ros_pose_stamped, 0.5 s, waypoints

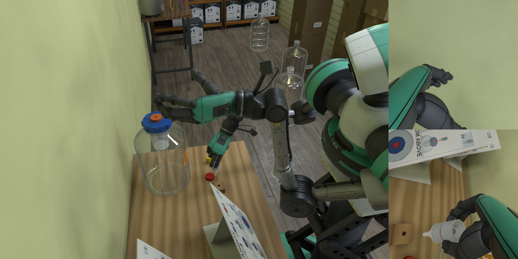R 437 -280 864, 27 -15 -95, 53 85 1, 28, tips 15 26 124, 25 69 125, 7 69 125, -10 42 57, -22 42 51. L 567 30 1432, 64 -75 16, -77 -63 13, 96, tips 15 12 123, 21 -106 124, 4 -106 125, -13 -107 122, -28 -104 102. Base. Camera 571 617 1763, -5 -78 -62, -99 11 -7
right_pose: {position: {x: 0.4367, y: -0.2805, z: 0.8641}, orientation: {x: 0.272, y: 0.950, z: -0.037, w: 0.150}}
right_gripper: {position: 0.0285}
right_thumb: {thumb_x: 0.0146, thumb_y: 0.0258, thumb_z: 0.1239}
right_index: {index_x: 0.0245, index_y: 0.0693, index_z: 0.1253}
right_middle: {middle_x: 0.0067, middle_y: 0.0693, middle_z: 0.1248}
right_ring: {ring_x: -0.0103, ring_y: 0.0416, ring_z: 0.0566}
right_little: {little_x: -0.0218, little_y: 0.0416, little_z: 0.0513}
left_pose: {position: {x: 0.5665, y: 0.0304, z: 1.4324}, orientation: {x: 0.605, y: -0.232, z: 0.670, w: 0.363}}
left_gripper: {position: 0.0960}
left_thumb: {thumb_x: 0.0150, thumb_y: 0.0120, thumb_z: 0.1231}
left_index: {index_x: 0.0211, index_y: -0.1057, index_z: 0.1242}
left_middle: {middle_x: 0.0040, middle_y: -0.1062, middle_z: 0.1253}
left_ring: {ring_x: -0.0126, ring_y: -0.1069, ring_z: 0.1215}
left_little: {little_x: -0.0281, little_y: -0.1044, little_z: 0.1022}
base: {forward: 0.0000, left: 0.0000, turn_left: 0.000}

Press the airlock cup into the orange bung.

right_pose: {position: {x: 0.4812, y: -0.3002, z: 0.9828}, orientation: {x: 0.287, y: 0.946, z: -0.039, w: 0.146}}
right_gripper: {position: 0.0137}
right_thumb: {thumb_x: 0.0208, thumb_y: 0.0608, thumb_z: 0.1099}
right_index: {index_x: 0.0215, index_y: 0.0493, index_z: 0.1193}
right_middle: {middle_x: 0.0057, middle_y: 0.0523, middle_z: 0.1178}
right_ring: {ring_x: -0.0101, ring_y: 0.0430, ring_z: 0.0551}
right_little: {little_x: -0.0217, little_y: 0.0423, little_z: 0.0505}
left_pose: {position: {x: 0.5669, y: 0.0302, z: 1.4322}, orientation: {x: 0.605, y: -0.232, z: 0.670, w: 0.363}}
